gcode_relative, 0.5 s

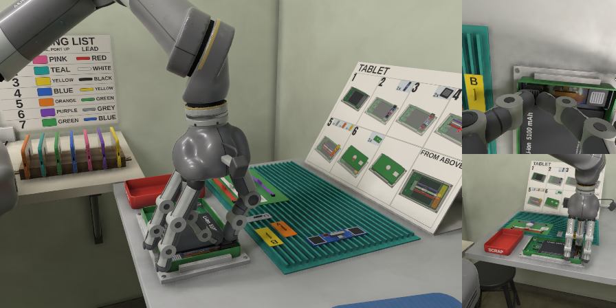R 419 -362 850, 8 -2 -100, -98 17 -9, 1, tips 0 -18 175, 30 98 175, 0 7 177, -30 104 172. Camera 146 -830 1152, 51 81 -31, 85 -53 0

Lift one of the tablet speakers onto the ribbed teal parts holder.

G91 G1 X0.1 Y-0.2 Z10.0 A0.0 B0.0 C0.0 S0.0
M100 (index) 0.0 -3.1 0.5
M100 (ring) 0.0 -7.6 3.0
